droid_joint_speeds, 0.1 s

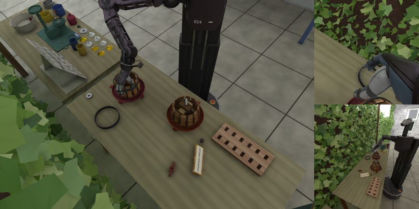R joints 17 87 -53 121 21 -49 108, 398 -371 206, 14 18 -97, 80 -61 1, 57, tips 13 5 105, 20 74 105, 6 75 105, -8 34 55, -17 32 50. Torso joints 810. Base. Camera 1035 -60 1082, -53 -13 -83, -14 99 -7

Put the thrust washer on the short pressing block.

[-0.01, 0.01, -0.01, -0.03, 0.01, 0.05, 0.00, 0.29, 0.000, 0.000, 0.000, 0.000, 0.000, 0.000, 0.000, 0.000, 0.000, 0.000, 0.000, 0.000, 0.000, 0.000, 0.000, 0.000, -0.012, -0.164, 0.15]
